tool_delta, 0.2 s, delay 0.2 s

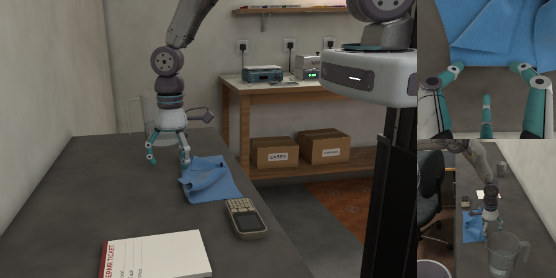R -90 294 770, 0 100 0, -39 0 -92, 81, tips 0 -47 123, 41 24 123, -40 23 123. Camera 318, -1 31 95, 100 2 0

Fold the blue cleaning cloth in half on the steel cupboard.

R503498514500500500501t500500500i500500500m500500500
